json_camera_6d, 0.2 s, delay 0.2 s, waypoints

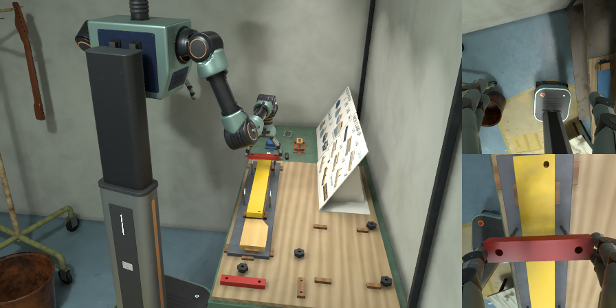R 143 4 1891, -1 91 41, 99 7 -14, 126, tips 0 -75 145, 12 73 146, -12 73 146. L -256 -297 2193, 0 91 42, 91 17 -37, 126, tips 0 75 145, 12 -74 147, -12 -74 147. Base. Camera 936, 0 -91 -42
{"right": {"position": [0.143, 0.004, 1.891], "rotation": [0.157, -0.401, 0.903, 0.988, 0.073, -0.139], "gripper": 0.126, "thumb": [0.000, -0.075, 0.145], "index": [0.012, 0.073, 0.146], "middle": [-0.012, 0.073, 0.146]}, "left": {"position": [-0.256, -0.297, 2.193], "rotation": [0.411, -0.387, 0.826, 0.912, 0.170, -0.374], "gripper": 0.126, "thumb": [0.000, 0.075, 0.145], "index": [0.012, -0.074, 0.147], "middle": [-0.012, -0.074, 0.147]}, "base": [0.000, 0.000, 0.000]}

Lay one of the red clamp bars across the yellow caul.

{"right": {"position": [0.143, 0.012, 1.894], "rotation": [0.156, -0.401, 0.903, 0.988, 0.073, -0.139], "gripper": 0.117, "thumb": [0.000, -0.041, 0.152], "index": [0.012, 0.049, 0.151], "middle": [-0.012, 0.049, 0.151]}, "left": {"position": [-0.256, -0.297, 2.193], "rotation": [0.411, -0.389, 0.825, 0.912, 0.171, -0.373], "gripper": 0.126, "thumb": [0.000, 0.075, 0.145], "index": [0.012, -0.074, 0.147], "middle": [-0.012, -0.074, 0.147]}, "base": [0.000, 0.000, 0.000]}
